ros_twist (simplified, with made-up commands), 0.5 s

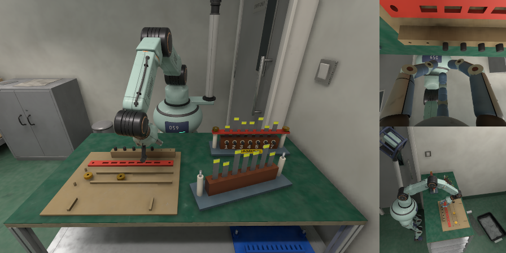R 411 -86 103, -75 2 -66, -34 -87 35, 24, tips 0 -20 147, 18 10 146, -17 10 146. Base. Camera 1039 66 493, -88 1 -47, 1 100 0

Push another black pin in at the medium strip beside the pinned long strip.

twist: {linear: {x: -0.003, y: -0.015, z: -0.024}, angular: {x: -0.04, y: 0.09, z: 0.01}}
gripper: {position: 0.024}
thumb: {thumb_x: 0.000, thumb_y: 0.000, thumb_z: 0.000}
index: {index_x: 0.000, index_y: 0.000, index_z: 0.000}
middle: {middle_x: 0.000, middle_y: 0.000, middle_z: 0.000}
cmd_vel: {linear: {x: 0.000, y: 0.000}, angular: {z: 0.000}}
